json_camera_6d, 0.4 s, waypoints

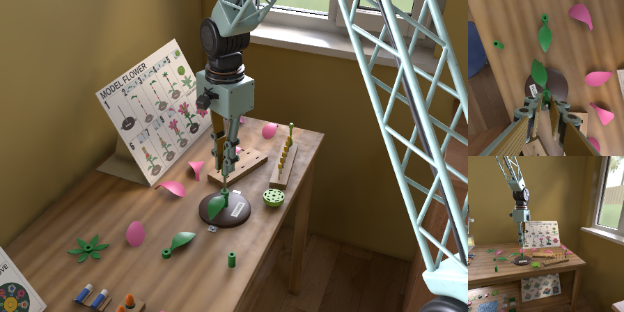R -22 17 1359, -1 83 56, -66 -42 62, 16. Base. Camera 943, 1 -82 -57
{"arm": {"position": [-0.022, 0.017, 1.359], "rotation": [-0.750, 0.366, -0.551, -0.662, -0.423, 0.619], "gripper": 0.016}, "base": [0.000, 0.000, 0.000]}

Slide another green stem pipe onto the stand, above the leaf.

{"arm": {"position": [-0.023, 0.058, 1.388], "rotation": [-0.748, 0.369, -0.552, -0.664, -0.429, 0.613], "gripper": 0.010}, "base": [-0.001, 0.000, 0.000]}
